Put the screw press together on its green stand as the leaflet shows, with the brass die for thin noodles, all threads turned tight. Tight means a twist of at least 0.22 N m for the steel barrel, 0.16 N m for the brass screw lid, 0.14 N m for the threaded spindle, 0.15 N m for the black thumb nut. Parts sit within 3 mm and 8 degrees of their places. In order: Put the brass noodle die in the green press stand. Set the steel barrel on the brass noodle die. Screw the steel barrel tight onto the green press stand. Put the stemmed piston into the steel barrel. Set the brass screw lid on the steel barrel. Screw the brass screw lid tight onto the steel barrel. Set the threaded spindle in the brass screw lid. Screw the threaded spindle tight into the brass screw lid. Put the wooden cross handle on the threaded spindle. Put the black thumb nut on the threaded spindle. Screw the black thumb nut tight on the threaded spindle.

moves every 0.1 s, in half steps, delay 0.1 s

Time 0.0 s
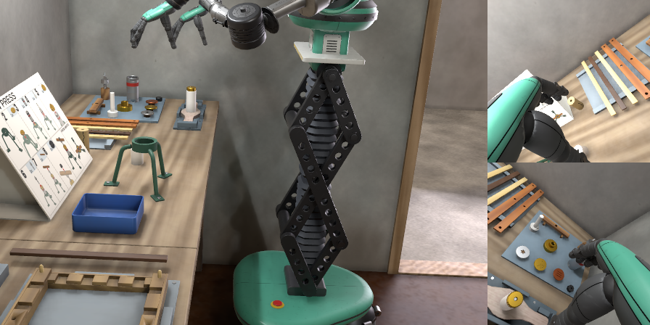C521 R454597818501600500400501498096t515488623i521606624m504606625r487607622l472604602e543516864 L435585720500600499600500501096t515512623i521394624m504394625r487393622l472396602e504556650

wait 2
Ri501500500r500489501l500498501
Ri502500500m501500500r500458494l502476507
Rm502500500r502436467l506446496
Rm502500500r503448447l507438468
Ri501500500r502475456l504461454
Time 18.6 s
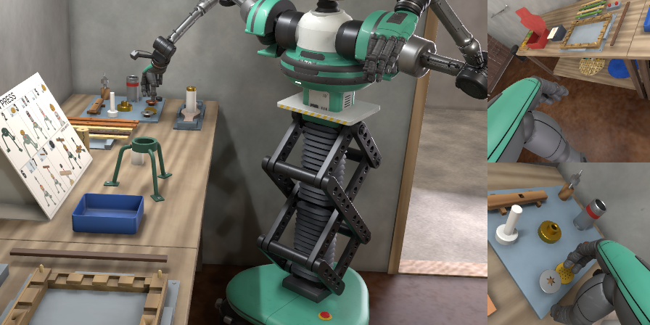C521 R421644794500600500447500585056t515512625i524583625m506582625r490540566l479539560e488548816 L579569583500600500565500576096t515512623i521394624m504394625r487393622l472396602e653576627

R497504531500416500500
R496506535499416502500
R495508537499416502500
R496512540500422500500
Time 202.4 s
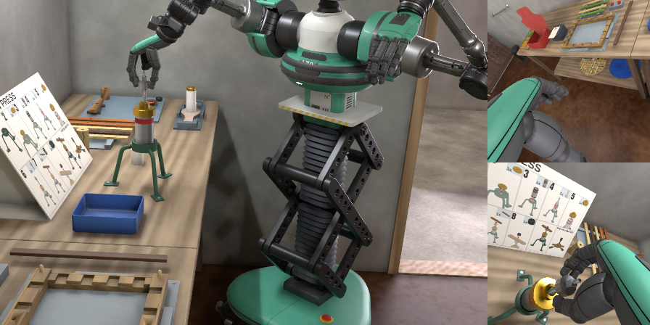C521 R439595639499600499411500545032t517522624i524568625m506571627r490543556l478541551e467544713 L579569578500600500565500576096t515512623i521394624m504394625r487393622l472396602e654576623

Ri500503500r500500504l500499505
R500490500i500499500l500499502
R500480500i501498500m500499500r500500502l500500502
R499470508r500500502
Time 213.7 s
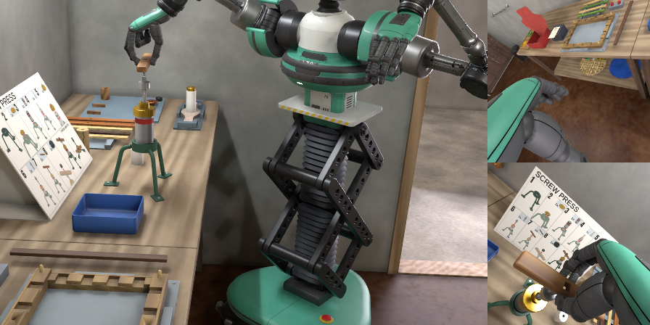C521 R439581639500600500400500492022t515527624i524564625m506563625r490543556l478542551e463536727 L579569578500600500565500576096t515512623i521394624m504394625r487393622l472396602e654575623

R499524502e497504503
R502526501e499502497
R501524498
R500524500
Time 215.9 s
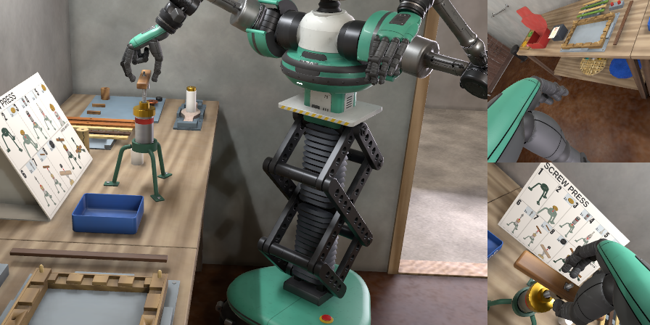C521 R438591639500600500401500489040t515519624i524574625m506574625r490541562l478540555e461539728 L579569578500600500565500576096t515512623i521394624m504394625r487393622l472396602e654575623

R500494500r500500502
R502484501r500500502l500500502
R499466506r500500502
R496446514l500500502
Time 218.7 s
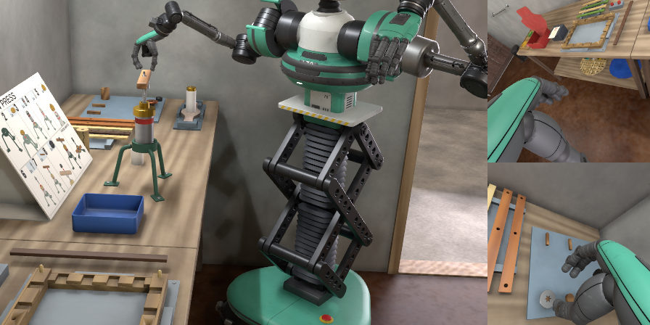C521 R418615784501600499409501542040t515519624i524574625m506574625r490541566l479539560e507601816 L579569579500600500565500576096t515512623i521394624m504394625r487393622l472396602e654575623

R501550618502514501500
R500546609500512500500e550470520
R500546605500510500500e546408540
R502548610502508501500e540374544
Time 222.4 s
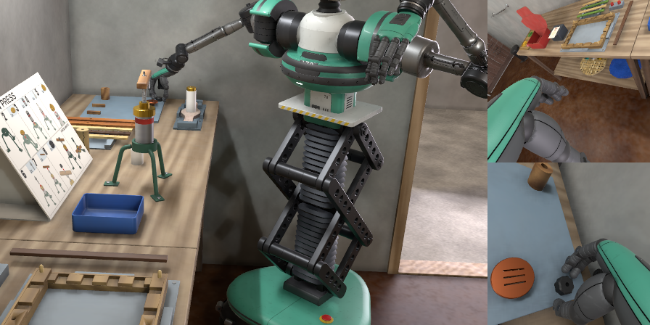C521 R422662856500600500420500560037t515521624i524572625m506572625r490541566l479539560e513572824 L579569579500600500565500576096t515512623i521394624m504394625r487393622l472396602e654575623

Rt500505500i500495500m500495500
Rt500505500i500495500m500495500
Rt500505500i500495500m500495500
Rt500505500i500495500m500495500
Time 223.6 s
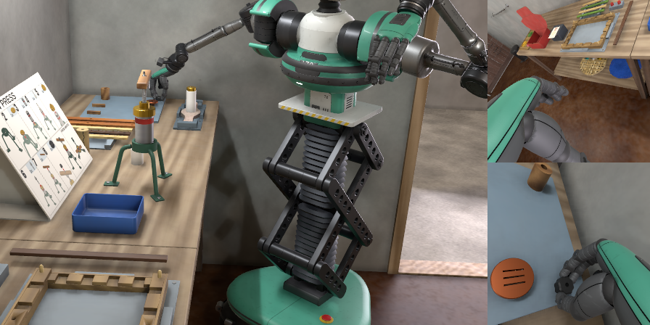C521 R422661856500600500420500560020t515529624i523564625m506563625r490541562l479540556e514572824 L579569579500600500565500576096t515512623i521394624m504394625r487393622l472396602e654575623

R496458474r500500497l500500498
R495448452
R493442425500498500500
R492438403500496500500t500509498r500501498l500501498
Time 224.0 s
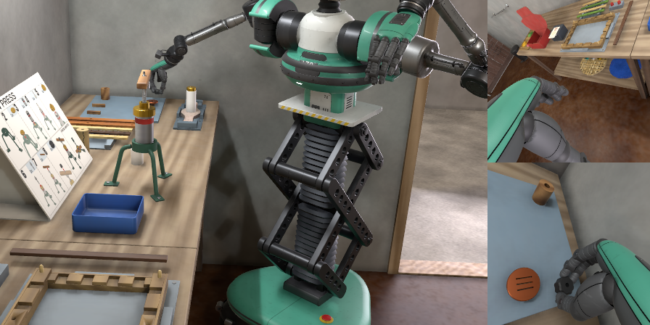C521 R421652849500600500420500559020t515529624i523564625m506563625r490540559l479540553e516567824 L579569579500600500565500576096t515512623i521394624m504394625r487393622l472396602e654575623

R493436390500494500500
R492438383498492499500e509480500
R495440382498488499500i500495499r499501499l500501499e503486499
R496442380498484499500e496486498
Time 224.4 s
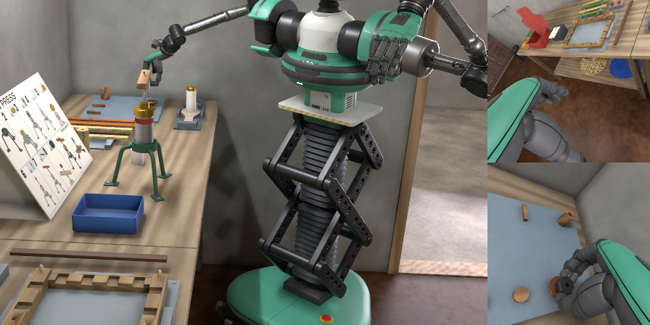C521 R419638825500600500417500555020t515529624i523564625m506563625r490541557l479541552e519561824 L579569578500600500565500576096t515512623i521394624m504394625r487393622l472396602e654575623

R498444379498480499500e486488496
R499444377498476499500r500501499e485486495
R499446377500470500500e480490496
R502448376500462500500e477496497
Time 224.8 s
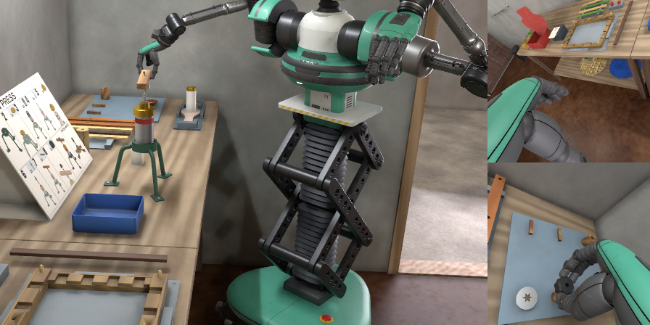C521 R418627802500600500410500544020t515529624i524563625m507563625r490542557l478542551e518558824 L579569579500600500565500576096t515512623i521394624m504394625r487393622l472396602e654575623

R503448377498456499500e475498498
R505448378498448499500e469502495
R505448378498440499500e466506494
R507450379500432500500e458508491
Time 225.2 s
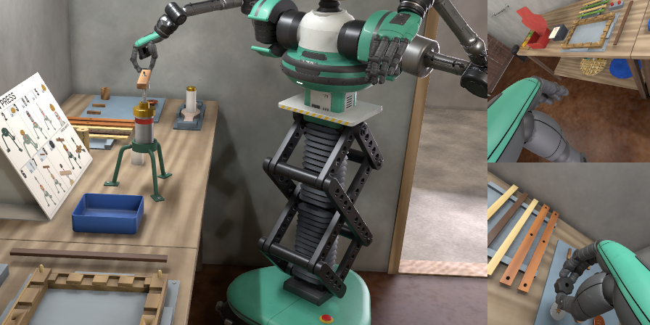C521 R419614772500600500400500507020t515529624i524563625m507563625r490543556l478542551e512557823 L579569579500600500565500576096t515512623i521394624m504394625r487393622l472396602e654575623

R508450377500426500500e448514488
R508450377498422499500e436518483
R510452378498416499500e425522476
R510454378498412499500e416524468
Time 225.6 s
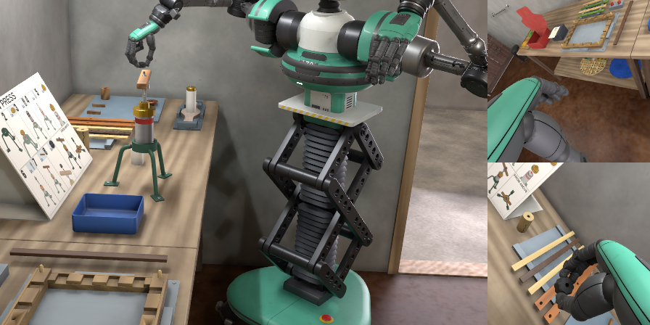C521 R421604745500600501412501452020t515529624i524563625m507563625r490543556l478542551e501560820 L579569579500600500565500576096t515512623i521394624m504394625r487393622l472396602e654575623

R511454376498410499500e402524450
R512454377498412499500
R515456376497412501500
R518458375499414502500t502509498
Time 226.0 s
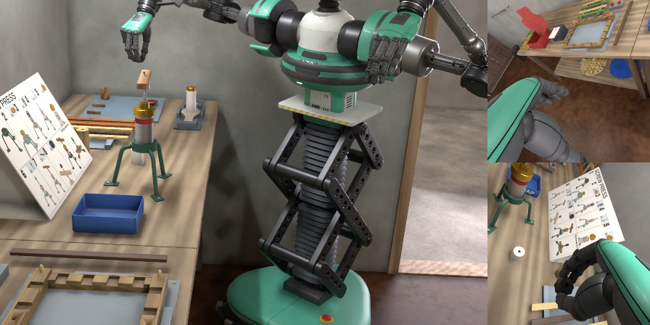C521 R423594718501600501461501408020t515529624i524563625m507563625r490543556l478542551e480565810 L579569579500600500565500576096t515512623i521394624m504394625r487393622l472396602e654575623

R519458375500418500500
R520460374500424500500
R523462373498428499500
R525464373499436502500
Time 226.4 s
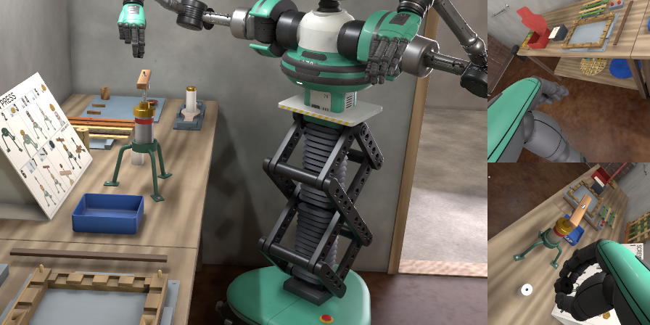C521 R427585691500600501520501402020t516529624i524563625m507563625r490543556l478542551e458568785 L579569579500600500565500576096t515512623i521394624m504394625r487393622l472396602e654575623

R527466372499442502500e469482347
R529468373500450500500 Le493508495
R530472376500456500500
R530482382499464502500
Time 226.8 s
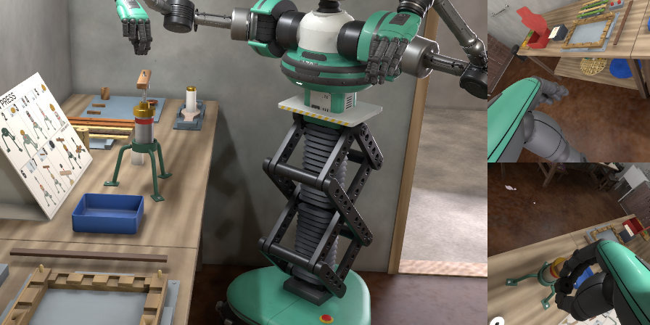C521 R433578664501600501558500419020t516529624i524563625m507563625r490543556l478542551e450565751 L579569579500600500565500576096t515512623i521394624m504394625r487393622l472396602e654575623

R527490394499470502500
R524500415499478502500
R519512436499484502500
R511518459497488501500
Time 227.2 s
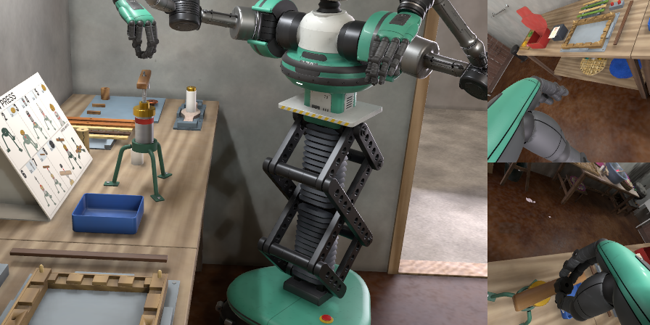C521 R438576642500600501574500433020t516529624i524563625m507563625r490543556l478542551e457559723 L579569578500600500565500576096t515512623i521394624m504394625r487393622l472396602e654576623

R505520478498492499500
R501514494500496500500
R498506499
hold
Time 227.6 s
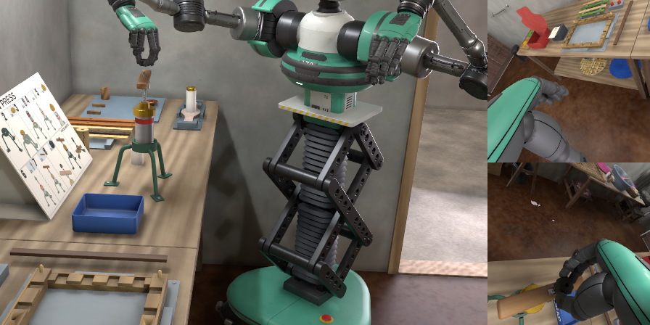C521 R439580638500600500578500437020t516529624i524563625m507563625r490543556l478542551e461558715 L579569578500600500565500576096t515512623i521394624m504394625r487393622l472396602e654576623

hold
hold
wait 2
R501500503
hold
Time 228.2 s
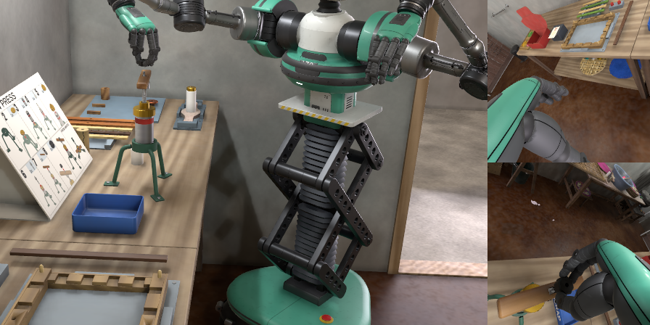C521 R439580638500600500578500437020t516529624i524563625m507563625r490543556l478542551e461558715 L579569578500600500565500576096t515512623i521394624m504394625r487393622l472396602e654576623

hold
hold
R498506504
R498516505
R498522504
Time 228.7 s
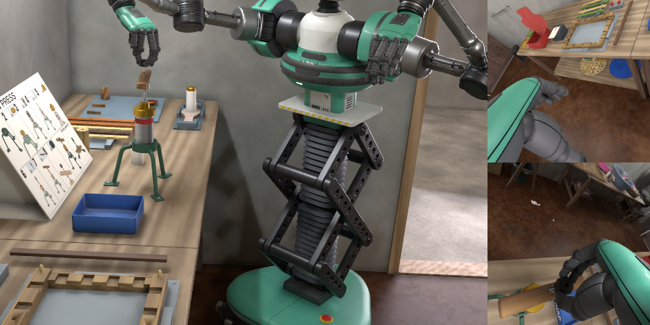C521 R439581638500600500578500437020t516529624i524563625m507563625r490543556l478542551e460559716 L579569578500600500565500576096t515512623i521394624m504394625r487393622l472396602e654576623

R499522502
R500518500t500509498
R500512500
hold
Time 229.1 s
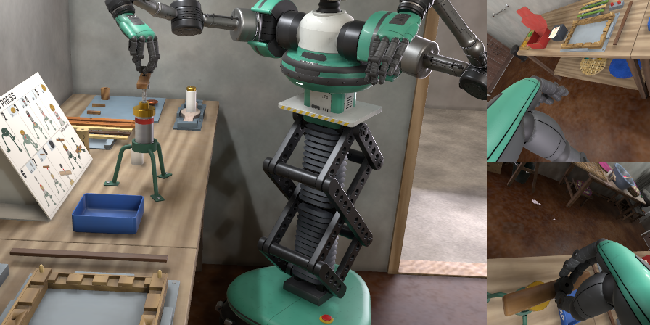C521 R439585639500600500578500437020t516529624i524564625m507563625r490543556l478542551e459562718 L579569579500600500565500576096t515512623i521394624m504394625r487393622l472396602e654576623

hold
hold
R500500500500506500500t500510497i499494498
R500502500500514500500m499495498
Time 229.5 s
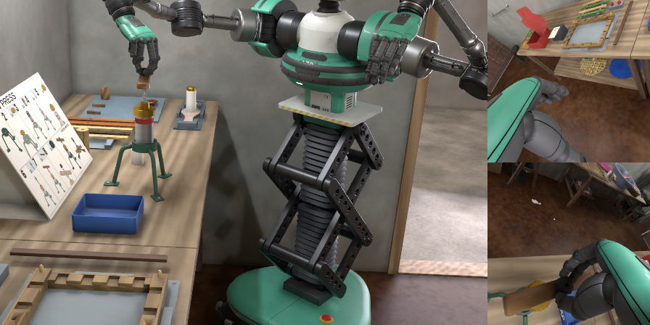C521 R439586639500600500578500437020t515529624i524564625m507563625r490543556l478542551e459563718 L579569578500600500565500576096t515512623i521394624m504394625r487393622l472396602e654576623

R499502502500526500500e481504538
R499500502500540500500t502511498
R499500502500566500500
R500500500500592500500
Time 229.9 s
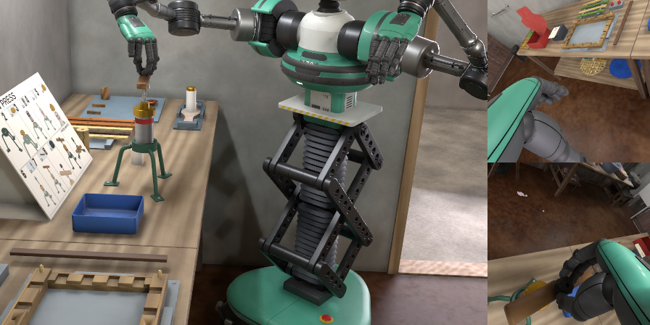C521 R439586639500600501568501426019t514529624i524563625m506563625r490543556l478542551e455564725 L579569578500600500565500576096t515512623i521394624m504394625r487393622l472396602e654576623

R502500501498602499500
R504500502498604499500
R504500500498604499500
R503500497498604499500e500474509
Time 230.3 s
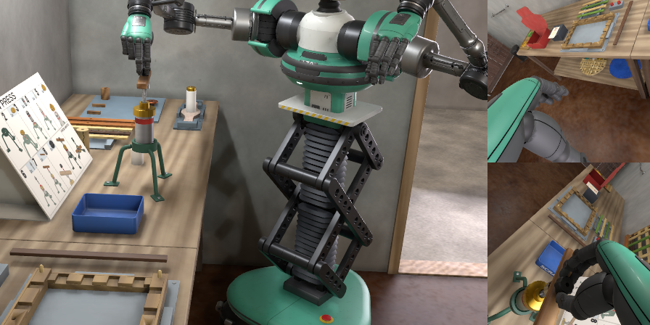C521 R439586639500600501498501400019t514530624i524564625m506563625r490543556l478542551e451565741 L579569579500600500565500576096t515512623i521394624m504394625r487393622l472396602e654576623

R503500497501606498500
R504500495501606498500
R504500495500606500500
R504500495500606500500e523476427
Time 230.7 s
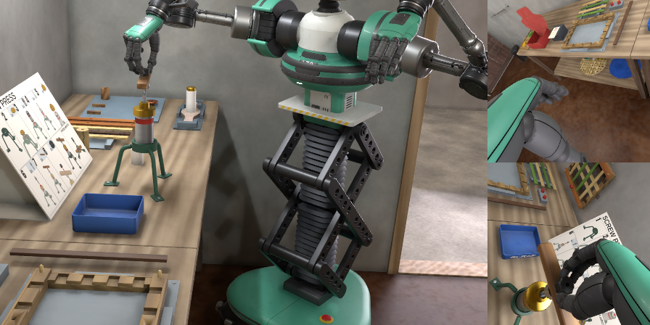C521 R439586639501600500428501431019t514529624i524563625m506563625r490543556l478542551e452560739 L579569579500600500565500576096t515512623i521394624m504394625r487393622l472396602e654576623

R502500495503606499500
R503500493503604499500t504510497e542474409
R505502493503604499500e553460409
R502502495503604499500e568450410
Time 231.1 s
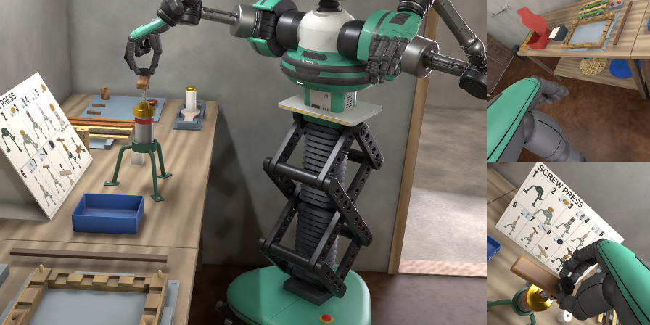C521 R439586639501600499400501502019t513529624i524563625m505563625r490543556l478542551e458555722 L579569579500600500565500576096t515512623i521394624m504394625r487393622l472396602e654576623

R502502495503598499500e576452415
R502504495503590499500e587462416
R502500495500566500500t505510498e574474430
R502498495500532500500
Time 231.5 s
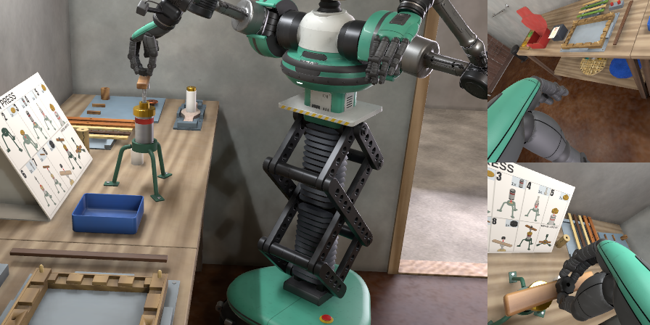C521 R439587639500600500427500568019t513530624i524563625m505563625r490543556l478542551e473546704 L580569579500600500565500576096t515512623i521394624m504394625r487393622l472396602e654575623

hold
hold
R502500495
Rt506509498i498493498
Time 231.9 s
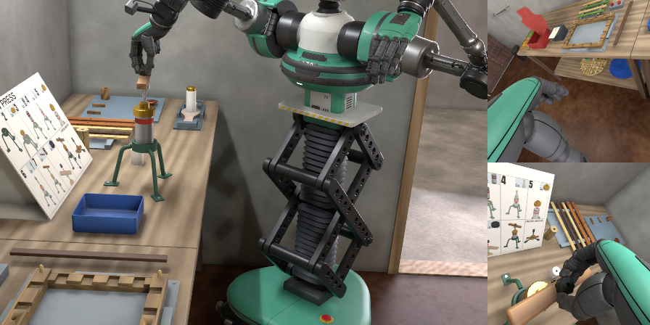C521 R439586639499600500437500578019t514530624i524564625m505564625r490543556l478542551e478545700 L579569579500600500565500576096t515512623i521394624m504394625r487393622l472396602e654575623

hold
R502500495499496497500t503505499i499496499m500497499
R502500495499490497500t499500500i501500500m501500500
R502500496501478498500t499499500i501501500m500501500
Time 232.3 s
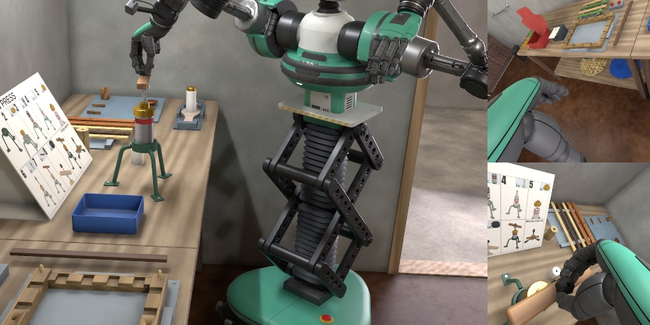C521 R439586638499600500436500577019t514530624i523564625m505564625r490543556l478542551e477544701 L580569579500600500565500576096t515512623i521394624m504394625r487393622l472396602e654575623

R502498496501462498500t500498500i501501500m500502500
R501496498500440500500t500498500i500502500m500502500e465466561
R499492502500414500500t500497500i500503500m500502500
R500492504500398500500t500497500m500502500
